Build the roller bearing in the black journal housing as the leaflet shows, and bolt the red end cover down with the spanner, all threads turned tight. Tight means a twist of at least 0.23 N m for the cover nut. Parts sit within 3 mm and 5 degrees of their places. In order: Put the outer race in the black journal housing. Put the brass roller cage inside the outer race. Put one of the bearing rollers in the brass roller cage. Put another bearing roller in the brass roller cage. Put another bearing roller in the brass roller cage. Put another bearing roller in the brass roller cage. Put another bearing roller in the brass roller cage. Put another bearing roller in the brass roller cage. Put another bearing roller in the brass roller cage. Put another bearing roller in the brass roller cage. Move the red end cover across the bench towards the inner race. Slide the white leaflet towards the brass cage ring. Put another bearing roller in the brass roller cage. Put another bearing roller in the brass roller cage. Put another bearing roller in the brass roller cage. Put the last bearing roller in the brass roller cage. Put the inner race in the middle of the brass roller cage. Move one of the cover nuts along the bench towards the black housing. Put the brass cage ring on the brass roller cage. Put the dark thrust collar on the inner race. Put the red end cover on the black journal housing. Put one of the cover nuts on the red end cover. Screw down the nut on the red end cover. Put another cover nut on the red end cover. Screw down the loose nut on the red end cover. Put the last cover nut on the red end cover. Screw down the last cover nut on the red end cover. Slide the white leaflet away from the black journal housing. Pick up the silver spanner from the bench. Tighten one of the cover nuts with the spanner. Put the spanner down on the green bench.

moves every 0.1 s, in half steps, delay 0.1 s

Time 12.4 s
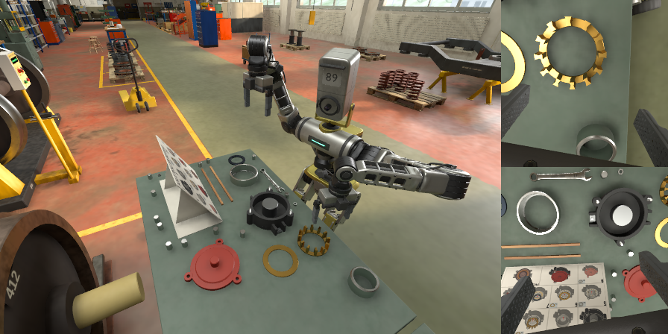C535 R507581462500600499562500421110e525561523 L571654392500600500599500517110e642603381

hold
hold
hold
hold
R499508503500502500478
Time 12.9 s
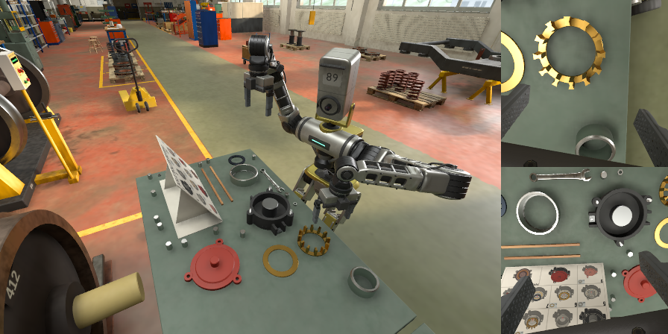C535 R507581462500600500562500421110e525561522 L571654392500600500599500517110e642603381

R497520508500504500500e484504522
R495544521500512500500e472506546
R492574533500520500500e460514567
R491596543500524500500e448526578
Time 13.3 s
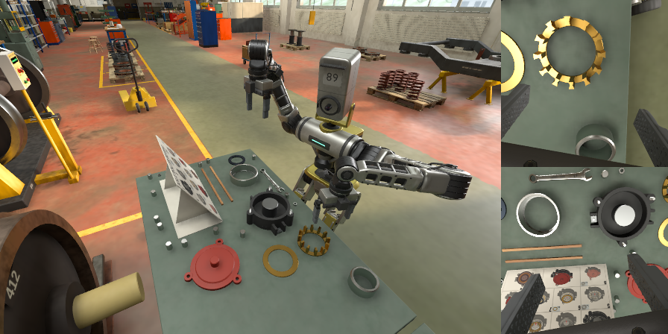C535 R506589465500600500556500417088e519563532 L571654392500600500599500517110e642603381

R489608548500526500500e445538577
R487612549500528500500e443548574
R490614550499530498500e442558566
R490614550499530498500e450558561
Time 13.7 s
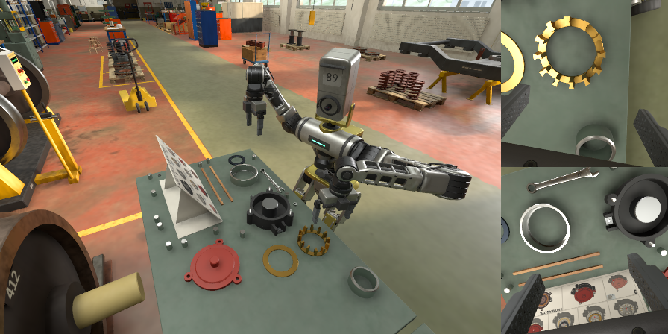C535 R503613475500600500538500407088e506573548 L571654392500600500599500517110e642603381

R490614550502528499500e457562556
R490614550502528499500e461564551
R488614551500528500500e470564551
R488614551500528500500e472572550
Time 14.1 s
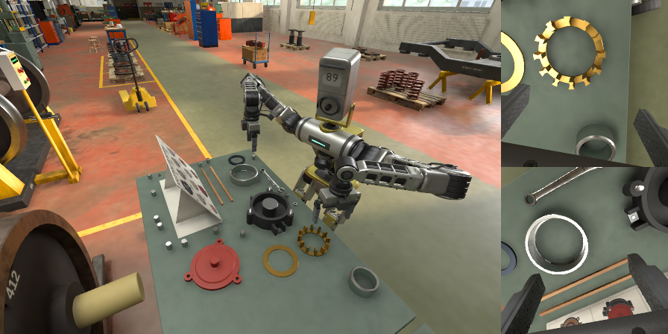C535 R501639486500600500516500401088e498587560 L571654392500600500599500517110e642603381

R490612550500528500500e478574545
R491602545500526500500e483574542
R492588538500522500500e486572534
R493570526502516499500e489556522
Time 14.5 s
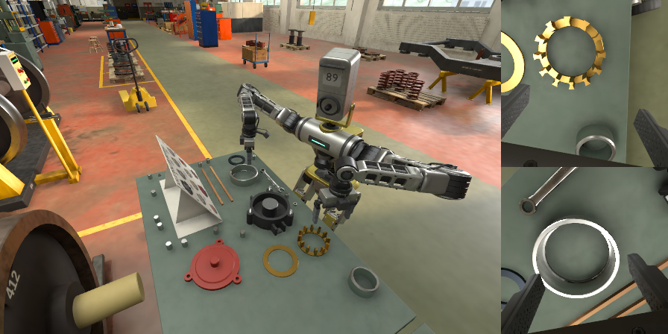C535 R499662497500600499495499400088e494604570 L571654392500600500599500517110e642603381

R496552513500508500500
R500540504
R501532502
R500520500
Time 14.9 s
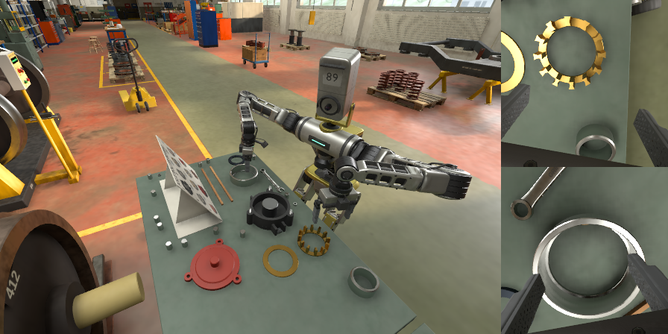C535 R498674500500600500490500401088e493609571 L571654392500600500599500517110e642603381

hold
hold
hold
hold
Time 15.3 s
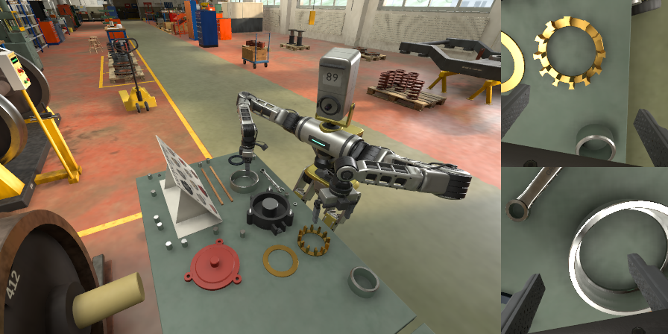C535 R498675500500600500490500400088e492610571 L571654392500600500599500517110e642603381

R499500489500506500500
R497498477500516500500
R497498454502530499500
R495498437502542499500
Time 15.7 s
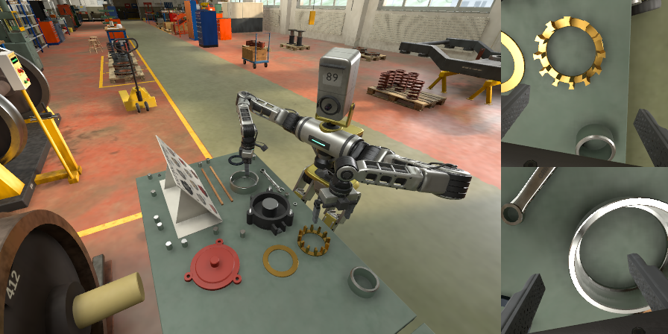C535 R498675496500600500481500402088e490607564 L571654392500600500599500517110e642603381

R495498442501540502500
R496498457498528501500
R498498479498514501500
hold
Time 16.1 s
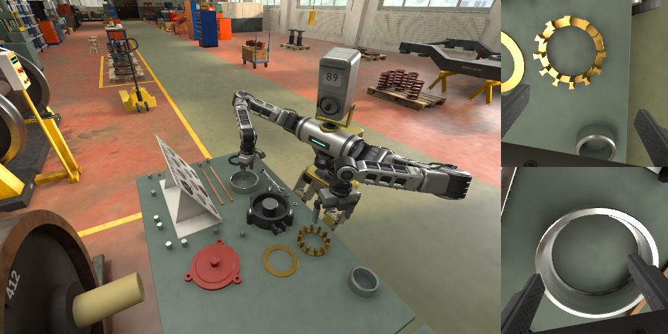C535 R497675485500600500457500410088e488603554 L571654392500600500599500517110e642603381

hold
R500500500
R497502499
R489510501500502500500
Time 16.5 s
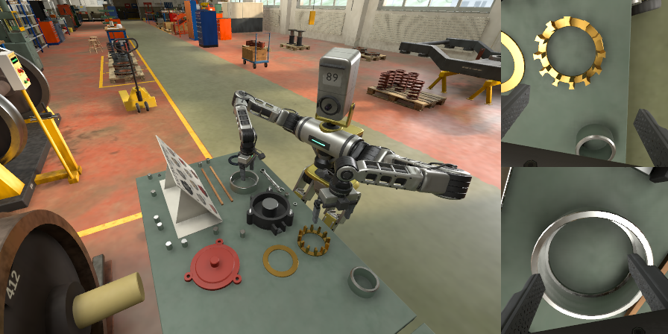C535 R497675484500600500457500410088e488603554 L571654392500600500599500517110e642603381

R481520503e499504503
R479540504499502498500e496512497
R484554504
R492548502
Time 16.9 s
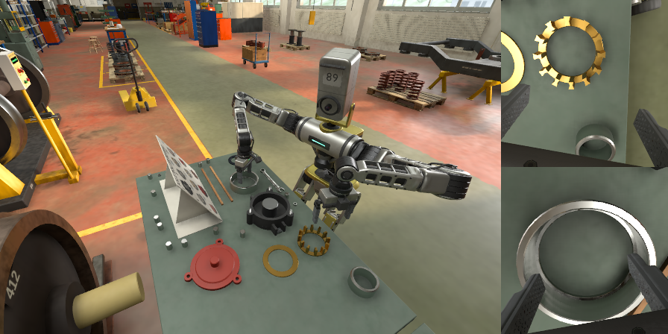C535 R493683485501600500455500411088e487606554 L571654392500600500599500517110e642603381

R498532501e494522496
R500524500e494522501
R500520500e495520498
R500514500
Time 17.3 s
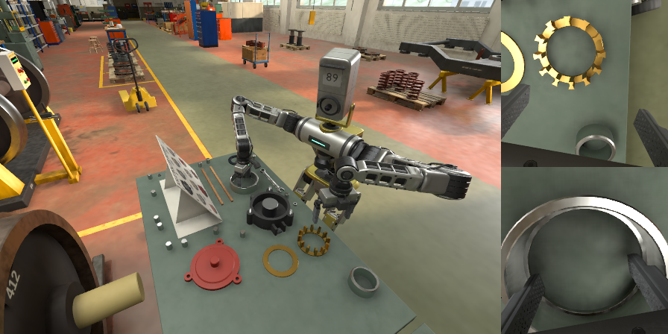C535 R493689485501600500455500411088e485611553 L571654392500600500599500517110e642603381

R500510500
R500506500
R500502500500500500522
hold
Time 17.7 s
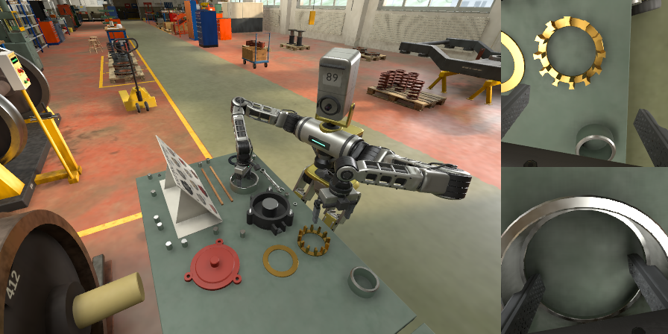C535 R492691485501600500455500411104e485611553 L571654392500600500599500517110e642603381

R500500500500498500500
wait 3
R500498500
R500492500
R500478500
R500444500
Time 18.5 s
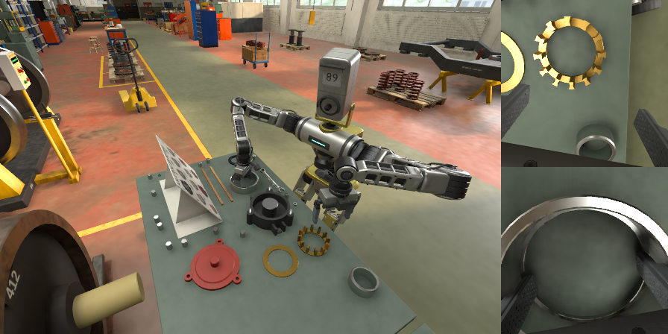C535 R492690486501600500456501410103e485611553 L571654392500600500599500517110e642603381

R500410496498498501500
R503398489
R510404479
R526430455e505456457
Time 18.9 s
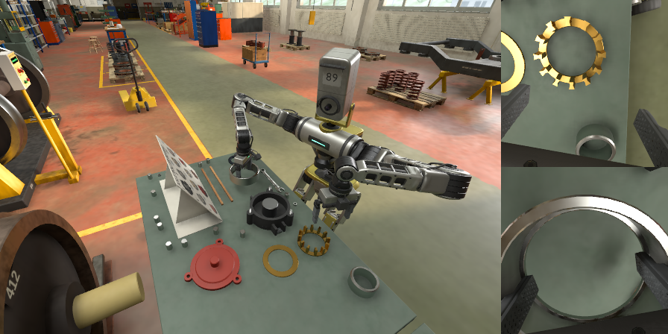C535 R493671483501600500457500410103e487605555 L571654392500600500599500517110e642603381

R542460429e501456423
R555480405
R561488395
R565492390
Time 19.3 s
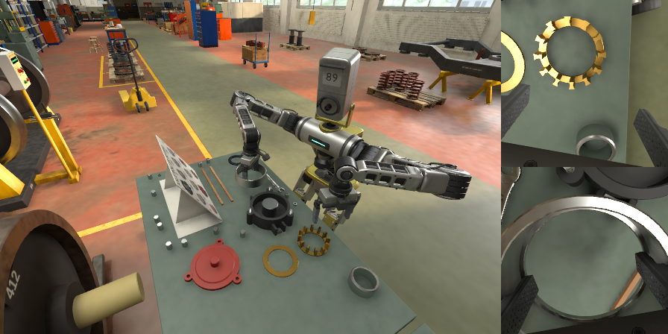C535 R504667464501600500456500410103e488598533 L571654392500600500599500517110e642603381

R565492390e527482378
R564490393
R560490397498500501500
R550492414
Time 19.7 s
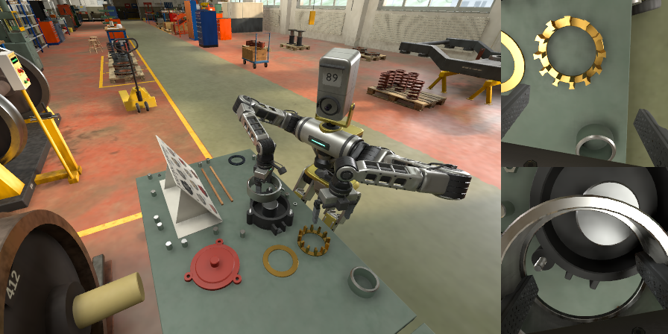C535 R519667441501600501456501410103e495597507 L571654392500600500599500517110e642603381

R537498436
R518512466
R505524488
R498522496
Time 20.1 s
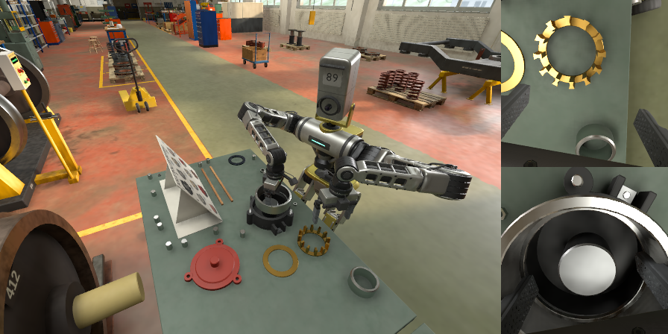C535 R524671432501600500456500410103e499600498 L571654392500600500599500517110e642603381

R498510501
R500498500
hold
R500492500
hold
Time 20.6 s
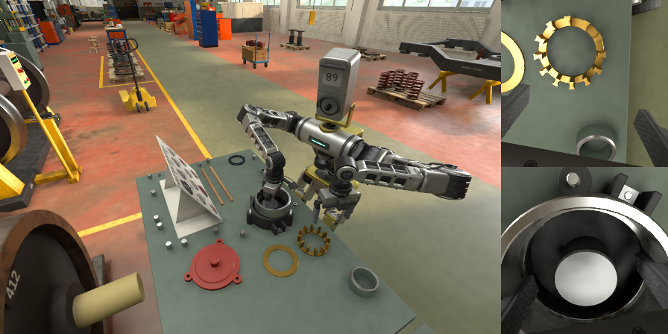C535 R524674432501600500456500410103e498601497 L571654392500600500599500517110e642603381

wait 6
R499492503
R496494505
R492494506
R492496506
R492496506
